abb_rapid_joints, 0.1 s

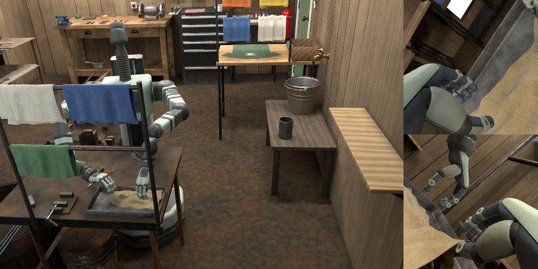R joints 99 16 16 75 -56 15 -64, 635 -35 785, 46 54 -70, 46 53 71, 14, tips 13 26 105, 18 53 105, 4 52 105, -11 53 102. L joints 89 20 92 58 56 13 -75, 671 105 784, -1 1 -100, -95 32 1, 40, tips 12 -13 104, 18 -65 106, 3 -66 105, -11 -66 102. Torso joints 592. Base. Camera 1912 309 1724, -88 4 -47, 7 100 -4
T_ROB_R: MoveAbsJ [98.5,15.7,16.1,74.8,-55.5,15.0,-64.2], vmax, fine, tool0;
T_ROB_R: g_MoveTo 13.7;
T_ROB_R: Set_thumb [12.8,26.2,104.6];
T_ROB_R: Set_index [17.7,52.6,105.1];
T_ROB_R: Set_middle [3.6,52.4,105.3];
T_ROB_R: Set_ring [-10.5,53.2,102.2];
T_ROB_L: MoveAbsJ [88.9,20.3,92.2,58.4,55.7,13.3,-75.3], vmax, fine, tool0;
T_ROB_L: g_MoveTo 40.2;
T_ROB_L: Set_thumb [12.1,-12.8,104.4];
T_ROB_L: Set_index [17.8,-65.5,105.6];
T_ROB_L: Set_middle [3.2,-65.7,105.5];
T_ROB_L: Set_ring [-10.7,-66.1,102.0];
Set_torso [592.5];
Set_base [0.0,0.0,0.0];

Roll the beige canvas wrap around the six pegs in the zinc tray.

T_ROB_R: MoveAbsJ [97.9,15.5,16.5,72.6,-55.0,14.2,-62.9], vmax, fine, tool0;
T_ROB_R: Set_thumb [13.0,26.9,104.6];
T_ROB_R: Set_index [17.7,52.4,105.3];
T_ROB_R: Set_middle [3.6,52.5,105.3];
T_ROB_R: Set_ring [-10.5,53.3,102.2];
T_ROB_L: g_MoveTo 40.3;
T_ROB_L: Set_thumb [12.3,-12.7,104.4];
T_ROB_L: Set_index [17.8,-65.7,105.6];
T_ROB_L: Set_middle [3.3,-65.8,105.4];
T_ROB_L: Set_ring [-10.6,-66.0,101.9];
